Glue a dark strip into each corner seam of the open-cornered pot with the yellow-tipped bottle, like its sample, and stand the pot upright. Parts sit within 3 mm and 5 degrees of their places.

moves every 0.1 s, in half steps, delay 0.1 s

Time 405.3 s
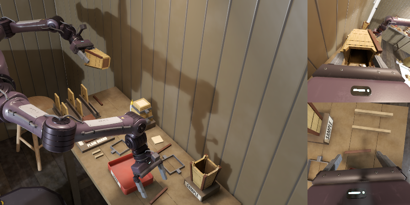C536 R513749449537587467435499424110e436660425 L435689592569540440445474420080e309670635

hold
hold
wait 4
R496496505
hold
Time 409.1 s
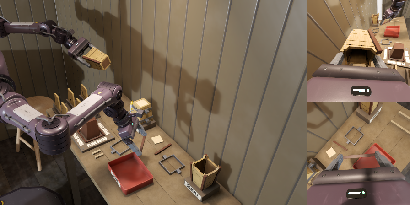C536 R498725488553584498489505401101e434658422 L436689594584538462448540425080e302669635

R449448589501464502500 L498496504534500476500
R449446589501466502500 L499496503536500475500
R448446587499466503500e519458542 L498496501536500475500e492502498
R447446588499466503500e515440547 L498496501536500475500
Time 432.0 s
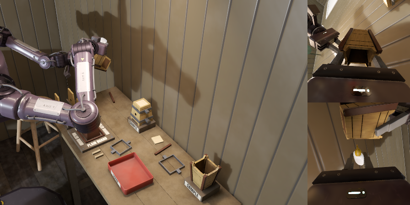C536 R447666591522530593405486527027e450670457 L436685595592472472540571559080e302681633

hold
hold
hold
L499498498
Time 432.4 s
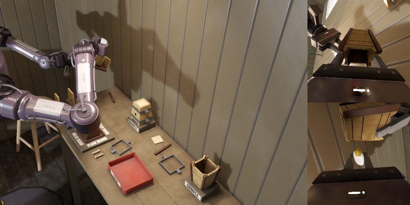C536 R447666591522530593405486527027e450670457 L436685595592472472540571559080e302681633

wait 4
R497498499 L497498499
hold
hold
hold
R503496501506502499500
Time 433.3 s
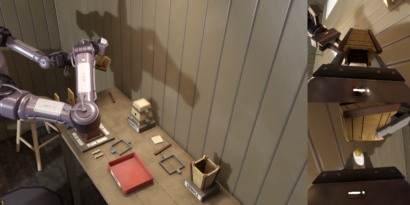C536 R447666592522530593405486527027e450670458 L436685595592472472540571559080e302681633

R506494503514502497500e495510491
R513492506522504494500
R517490509528504493500
R519490510530506492500
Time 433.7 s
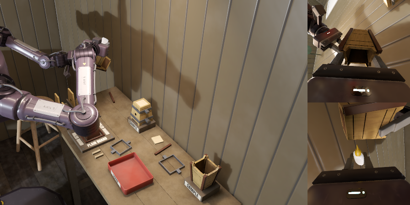C536 R449665593524520595405485527027e449672455 L436685595592472472540571559080e302681633

R518490508530506492500
R512494505524504493500
R504500500516502496500
R497506495508502498500
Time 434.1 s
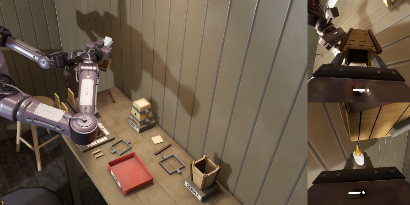C536 R453664595528498596405485528027e447681454 L436685595592472472540571559080e302681633

R492512493
R484506500
R479498507
R474494515
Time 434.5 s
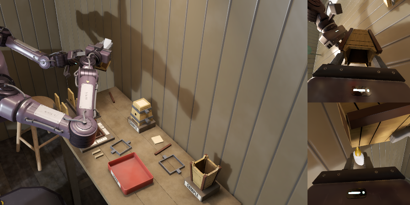C536 R451666595529496596405485528027e447683454 L436685595592472472540571559080e302681633

R470492520
R467492519
R465492520e504502532
R465492520e504500532
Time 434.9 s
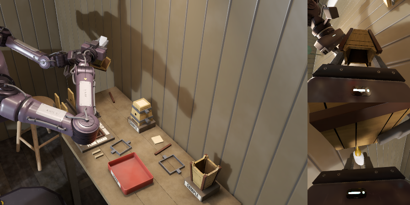C536 R444664600529496596405485528027e447684461 L436685595592472472540571559080e302681633

R467492519e503502533
R469492518e502504531
R469492518e500504532
R473494513e500504528
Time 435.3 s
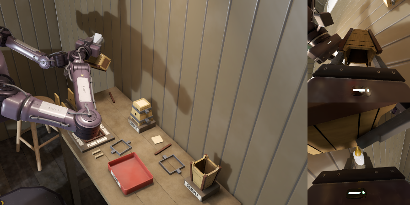C536 R438663604529496596405485528027e448684466 L436685595592472472540571559080e302681633

R480494509e500502521
R489490501e500500512
R499486494e501494502
R504486491
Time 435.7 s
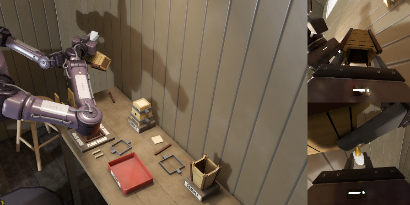C536 R434662607529496596405485528027e448684471 L436685595592472472540571559080e302681633

R506484490 L498498497502500499500
R506490487498498501500 L498496497508500493500
R508494486494498501500 L498496497516500488500
R510496485492498502500 L497496495528500480500
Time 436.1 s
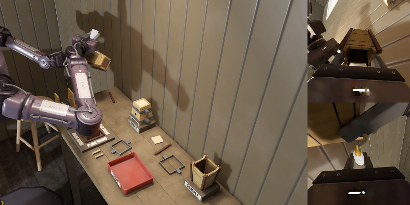C536 R436659605528497596405485527027e448682468 L436685595591470470542567562080e303681633

R511500482492498502500 L497494495537500472500
R513506479489498504500 L497496495546500467500e529500502
R517510477486498503500 L496494493551500464500
R517512477484498504500 L496494493554500462500
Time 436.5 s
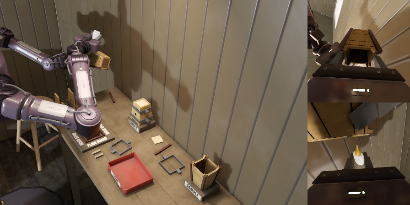C536 R438660602527504596405485527027e449681466 L435684594585463462552540575080e306682633

R517510477484498504500 L495496491555500464500
R515510478486498503500 L495496491553500463500
R513510479486498503500 L496498493553500463500
R514510480485498502500 L496500493553500463500
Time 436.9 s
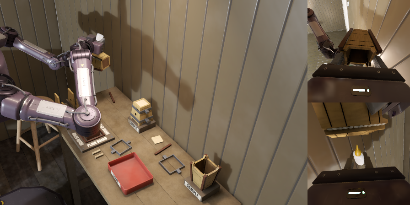C536 R442663597525517595405485527027e449676461 L435684593572460443556485582080e313681633

R514510480488498502500 L496498493553500463500
R509508483490498503500 L494500494550500467500
R505504485492498502500 L496500493543500471500
R505502488494498501500 L497500495531500478500
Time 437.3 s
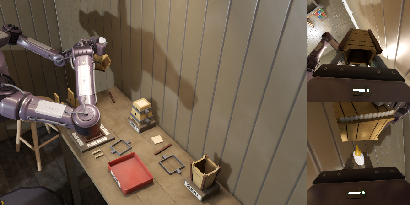C536 R445665593523526594405486527027e449675460 L434684592563466430547446569080e316677634

R506502490494498501500 L496500498520500486500
R503502494 L496498498509500492500
hold
L499498498
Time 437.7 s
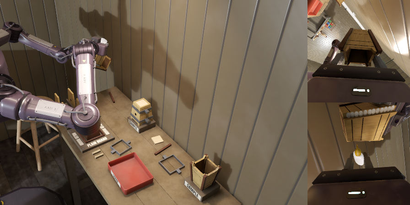C536 R447666592522530593405486527027e449673459 L434685592559472425540429558080e318675634

L499498498500500500500
hold
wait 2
R503496501506502499500
R507492505514502497500e498512488
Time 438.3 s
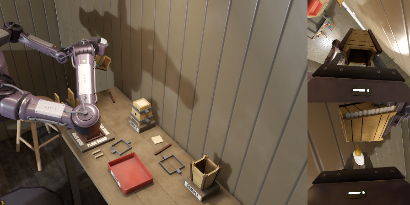C536 R447666592522528593405486527027e449674459 L434685592559472425540429558080e318675634

R512490509522502494500
R518488511528504493500
R520488511530504492500
R518488511529504490500
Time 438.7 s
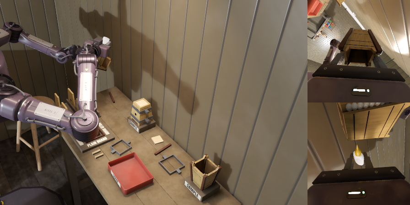C536 R451664595525509596405485526027e448680456 L434685592559472425540429558080e318675634

R510494506524502493500
R503500501516502496500
R497506495508502498500
R491510492
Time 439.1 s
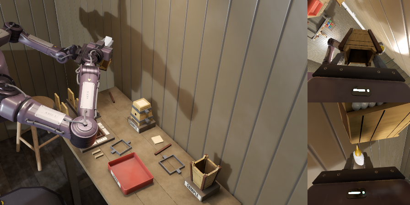C536 R452664596527496596405485526027e446685455 L434685592559472425540429558080e318675634

R486506499
R479498507
R474494515
R469494518
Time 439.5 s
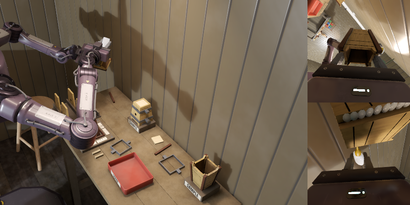C536 R448665597527496596405485526027e446687457 L434685592559472425540429558080e318675634

R467492519
R467492519
R467492519e504496532
R467492519e503498533
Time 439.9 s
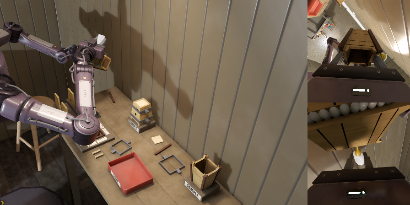C536 R441663602527496596405485526027e447687464 L434685592559472425540429558080e318675634

R466492517e500504532
R468494516
R473494513
R478496510
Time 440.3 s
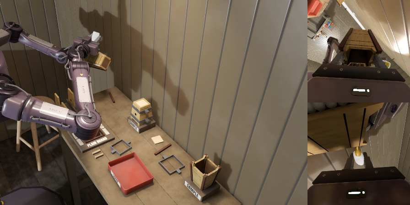C536 R435662606527496596405485526027e447688469 L434685592559472425540429558080e318675634

R489496504
hold
R500498496
hold
hold
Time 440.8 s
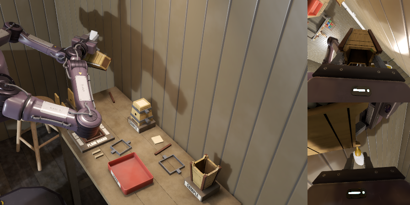C536 R434662607527496596405485526027e446688472 L434685592559472425540429558080e318675634

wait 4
R501500497
hold
hold
R498498497
R499496494500500500505
R503484489 L499496498493500504500
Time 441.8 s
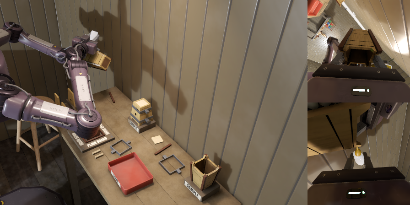C536 R434662607527496596405485526027e446688471 L434685592559472425540429558080e318675634

R506472483498500497500 L499496498484500512500
R505480472490498487500 L499496498471500519500e501516497
R502494460481494479500 L501496497463500524500
R503508445472492467500e508454449 L501494497455500530500
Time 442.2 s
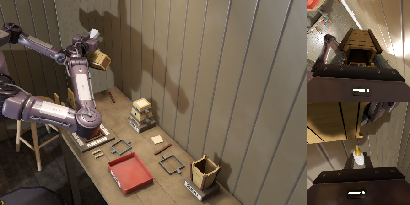C536 R435659603526499597404493526027e448684466 L434684592563466430547444569080e316677634

R504516434464492456500e507444443 L500494500448500534500
R504520426459492452500e502444446 L501496502446500535500
R503522425458492450500e500448447 L502498503448500534500
R505524424457490449500e494450453 L502498503452500532500
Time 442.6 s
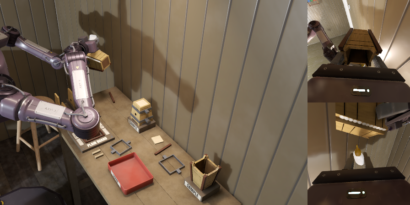C536 R436662588523518596406531516027e449672453 L435684593573459445556488582080e311681633

R506524425455490450500e494454465 L501498502459500528500
R506524425455492450500e494456473 L500498500470500520500
R508524426457492449500 L500498500479500512500
R512530433456490451500 L500500500490500506500
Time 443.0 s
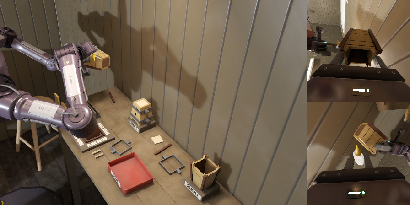C536 R438667574526537589422563497027e447664446 L435684594580460455555520581080e309682633

R515534441456488451500
R520542450455488450500 L497498499500500500500
R523548459453488451500e503476514
R528556472454488452500e503464517
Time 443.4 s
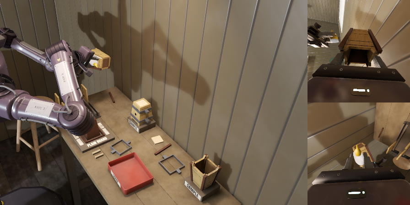C536 R442677559538554575457582463027e446657444 L435684594581460457555526580080e308683633

R536562482455488454500e502458520
R542572492455486454500e505468534
R546580504455486457500e510476554 L499498498
R548584516457488460500e514490565
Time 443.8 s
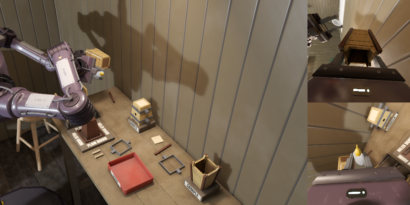C536 R451692557552561559491573432027e447650451 L435684594581460457555525580080e308683633

R550586527461488465500e515508574
R549586537463488468500e513522575
R549584541465488471500e510524577
R547584542469490474500e506530575
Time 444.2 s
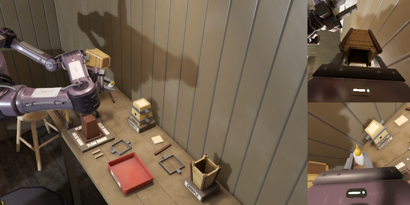C536 R463711564564562546515548414027e450653468 L435684594581460457555525580080e308682633

R545584543469490474500e501540575
R546584545469490474500e494534579
R546582545470490476500
R542574541473490476500
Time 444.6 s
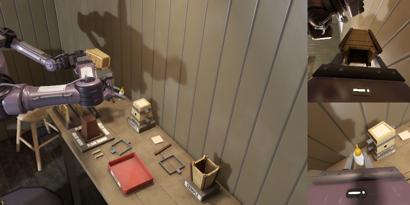C536 R473728572572559537528524407027e450658480 L435684594581460457555525580080e308682633

R536568535476492482500
R526558525483494487500
R516548516492496493500
R509544508496498498500
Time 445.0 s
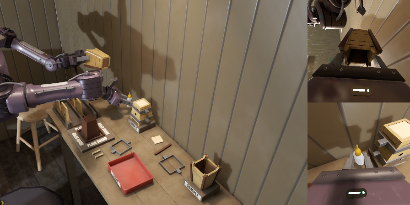C536 R482743580579554530535501407027e446663495 L435684594581460457555525580080e308682633

R509542504
R505540501
R505532501
R502518499
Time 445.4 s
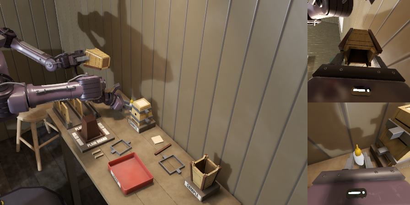C536 R484753582579553530536499407027e444668499 L435684594581460457555525580080e308682633

R499504498502500499531
hold
hold
hold
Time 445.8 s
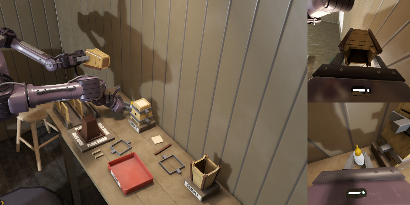C536 R485755582580552530536499407027e444669500 L435684594581460457555525580080e308682633

hold
hold
hold
hold
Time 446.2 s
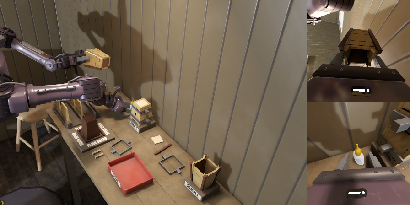C536 R484755582579553530536499407058e444669500 L435684594581460457555525580080e308682633

hold
R489488493 L487494510
R477476488 L473488525
R463460487498500501500 L458482543
R453452490498500504540e502486496 L443476558
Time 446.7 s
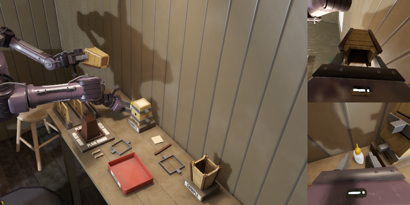C536 R481752581579553530536499407058e445668497 L431683598581460457555525580080e302680633

R449450508493498508540 L436474569
R451452530486496512540 L433472573
R447456549482496517540 L434474574
R441462559481498523536 L434474574
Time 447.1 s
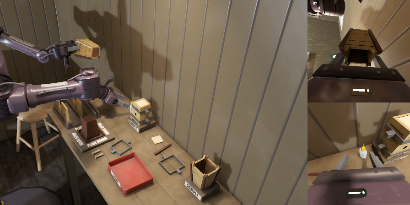C536 R472742583576559529538496408074e444666500 L419678612581460457555525580080e291676632

R434482563485500527500 L433474573
R429502561492502530500 L434472570
R427518558496504530500 L436472566
R430524554498504529500 L442476560
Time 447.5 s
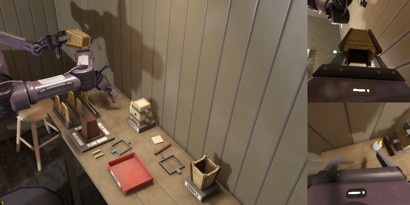C536 R456739599560577521540494408110e433667517 L402672631581460457555525580080e278670628

R445530545499502523500 L455480546
R465532536500502516500 L469486531
R487532521500502512500 L486492512
R501526511 L497496499500500500500
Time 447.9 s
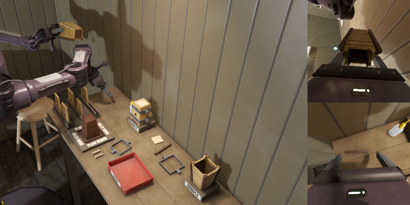C536 R445746609547586519538499408110e425671525 L393669641581460457555525580080e276669627

R505516501
L500496496
hold
hold
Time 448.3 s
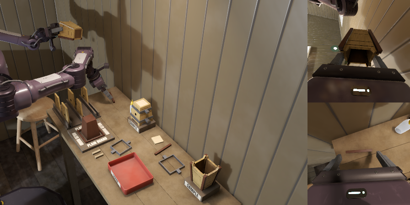C536 R446749610546587519538500407110e424672526 L393668641581460457555526580080e276669627

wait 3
R500498496
hold
L501496495
hold
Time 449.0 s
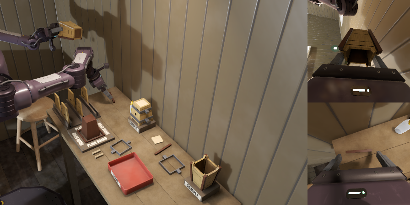C536 R446749610546587519538500407110e425672525 L393669641581460457555526580080e276669627

hold
hold
R504508500
R510518501
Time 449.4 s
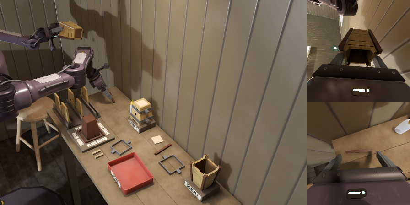C536 R446749610546587519538500407110e425672525 L394668641581460457555526580080e276669627

R515526503
R517528502
R514526504
R511520503
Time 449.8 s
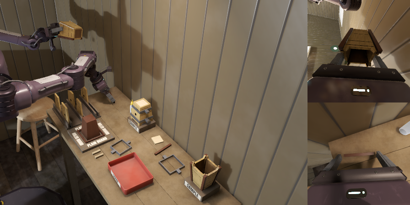C536 R450756612546587519538500407110e422675527 L394668641581460457555526580080e276669627

R505510497502502499500
hold
hold
R500498496500500500480
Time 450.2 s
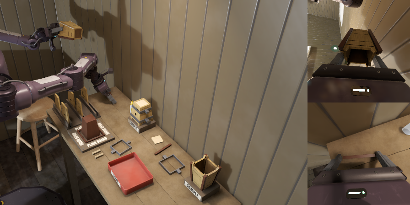C536 R451758612547586519537500407110e421676527 L394668641581460457555526580080e276669627

hold
hold
hold
hold
hold
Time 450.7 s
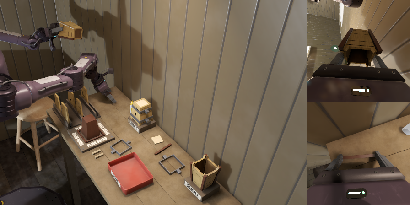C536 R451758612547586519537500407101e421676527 L394668641581460457555526580080e276669627

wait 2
R494480494 L506500487
R489462488501498502500 L513504479
R483444475502490503500 L520504470
R477432460504484507500 L526506465
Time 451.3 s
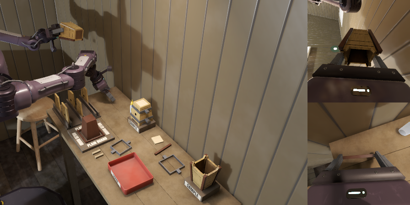C536 R449751610545587521540501408101e427672523 L396670638581460457555526580080e276670627

R473428441506476510500 L532508459
R471430429509468511500e579466400 L536510454
R470432423510466513500 L539512452e528508512
R470434423509464516500 L540512449e535506512
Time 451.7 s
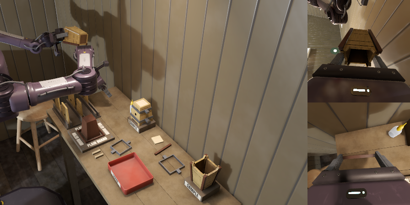C536 R444737598535588533556509418101e440667508 L403672630581460457555526580080e279671628

R469432426509464516500 L540514449e535510512
R469432426508464514500 L540514449
R469430426507464512500 L540514449
R469426430507466512500 L540514449
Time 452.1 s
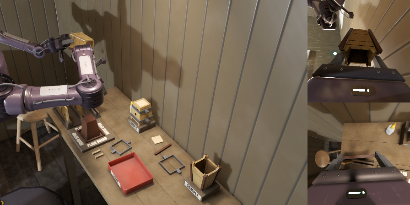C536 R436720580512588547576522439101e450662478 L414676618581460457555525580080e287673631

R473416441504470511500 L540514449
R480408456499474510500e497444454 L542514448
R485402478494480506500e489412488 L540514449
R492398498489486501500e478392515 L539514452
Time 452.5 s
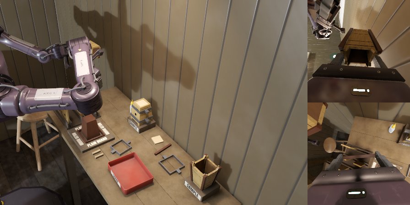C536 R432701571498588548585527455101e450650467 L423679607581460457555525580080e295677633

R496398516486494499500e466384542 L538514453
R502402529484500496500e453384559 L535512457
R505408534483502494500e438386565 L529508463
R505414534484504493500e427396565 L525508467
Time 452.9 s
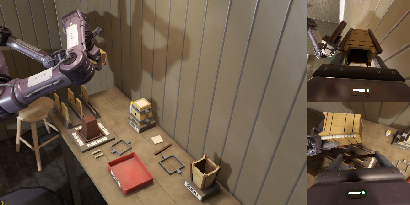C536 R433680576499593536586519453101e439624477 L432682598581460457555526580080e304681633

R506434531487504494500e431422558 L519506473
R506460527491502496500e445450550 L514504476
R508492523e465474536 L510502485
R508514518499500498500e482490524
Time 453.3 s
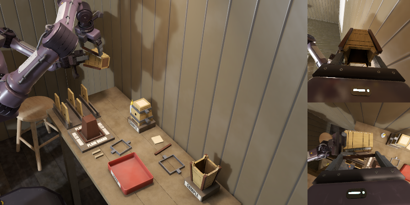C536 R434670583502596529586513451101e429613486 L435684594581460457555526580080e308682633

R505514509e493498516
L498496497
hold
hold
